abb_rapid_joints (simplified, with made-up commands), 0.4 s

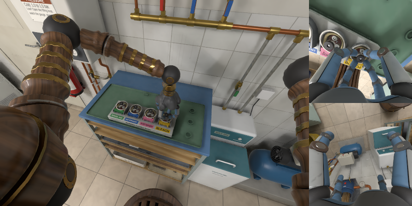R joints 1 96 83 95 -96 -96 -130, 516 -706 259, 0 0 -100, 84 54 0, 195, tips 0 -110 179, 109 0 179, 0 109 179, -109 0 179. L joints 37 104 -109 120 -87 66 62, 567 102 91, 0 0 -100, 95 -31 0, 32, tips 0 26 179, 26 0 179, 0 -26 179, -26 0 178. Torso joints 348. Base. Camera 112 24 710, 63 21 -75, 32 -95 0
T_ROB_R: MoveAbsJ [1.5,95.6,83.0,95.5,-96.1,-96.4,-130.4], v10, fine, tool0;
T_ROB_R: g_MoveTo 195.4;
T_ROB_R: Set_thumb [0.0,-109.6,178.9];
T_ROB_R: Set_index [109.4,0.0,179.0];
T_ROB_R: Set_middle [0.0,109.4,179.0];
T_ROB_R: Set_ring [-109.4,0.0,179.0];
T_ROB_L: MoveAbsJ [36.6,103.8,-109.4,119.6,-87.4,66.3,62.3], v10, fine, tool0;
T_ROB_L: g_MoveTo 31.9;
T_ROB_L: Set_thumb [0.0,25.8,179.2];
T_ROB_L: Set_index [26.3,0.4,178.6];
T_ROB_L: Set_middle [0.2,-25.7,179.2];
T_ROB_L: Set_ring [-26.1,-0.1,178.4];
Set_torso [348.1];
Set_base [0.0,0.0,0.0];

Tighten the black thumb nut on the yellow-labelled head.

T_ROB_L: MoveAbsJ [36.1,104.7,-110.2,119.5,-86.7,65.4,105.8], v10, fine, tool0;
T_ROB_L: Set_index [26.2,-0.1,178.7];
T_ROB_L: Set_middle [0.3,-25.6,179.2];
T_ROB_L: Set_ring [-25.5,0.7,178.4];
Set_base [0.1,0.0,0.0];
